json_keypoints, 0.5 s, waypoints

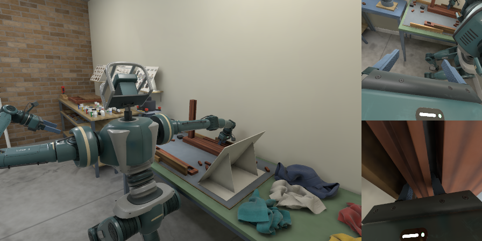R 20 -788 27, 34 0 -94, 0 100 0, 42. L 362 258 281, -3 -86 -51, -100 4 -1, 110. Base. Camera -816 424 620, 71 -65 -26, -67 -74 3
{"right": {"points": [-21.3, -788.0, 140.0, 19.6, -818.9, 27.2, 19.6, -757.0, 27.2]}, "left": {"points": [366.1, 361.1, 342.9, 297.1, 261.0, 280.9, 427.0, 255.6, 281.5]}, "base": [0.0, 0.0, 0.000]}

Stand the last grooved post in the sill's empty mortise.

{"right": {"points": [-20.7, -787.2, 167.1, 20.1, -813.0, 54.2, 20.0, -761.1, 54.2]}}
